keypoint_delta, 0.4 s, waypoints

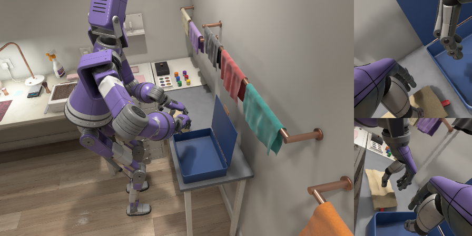R -29 901 950, 10 97 22, 40 -24 89, 22, tips 15 28 124, 21 65 125, 4 65 125, -13 66 122. L -49 942 1076, 0 100 0, -96 0 -26, 44, tips 15 -17 124, 21 -76 125, 4 -76 125, -12 -77 122. Base. Camera 1757, -4 65 76, 100 6 0

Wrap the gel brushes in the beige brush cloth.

R496501514494501491501501498t500499500i500500500m500500500r500500500 L482503544518500503483500496t500491500i500510500m500510500r500510500 B500500500
